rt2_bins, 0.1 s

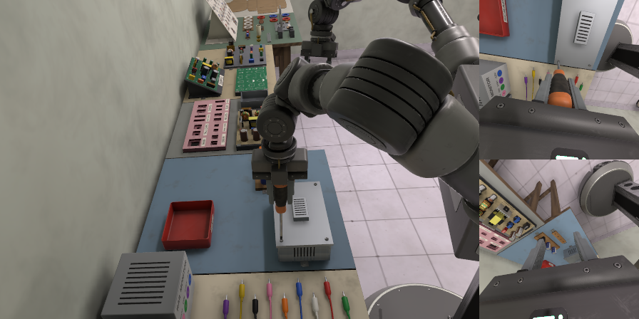R 479 -412 232, 4 34 -94, -99 12 0, 55. L 494 153 221, 0 0 -100, -98 -17 0, 29. Camera 372 720 782, 27 -74 -61, -96 -27 -10

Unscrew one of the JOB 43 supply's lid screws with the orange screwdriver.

0 128 128 128 128 128 128 127 128 128 127 128 128 106 254
